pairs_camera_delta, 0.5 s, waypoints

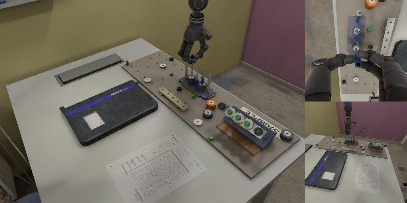R 188 -189 1061, 4 77 63, -83 37 -41, 2, tips 0 -14 158, 15 10 160, -15 11 160. Base. Camera 705, -7 -76 -65

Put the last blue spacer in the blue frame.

position x=+1 y=+12 z=+9 grip=-2 thumb thumb_x=+0 thumb_y=+2 thumb_z=-1 index index_x=+0 index_y=-1 index_z=-1 middle middle_x=+0 middle_y=-3 middle_z=-1 | base forward=+0 left=+0 turn_left=+0.0
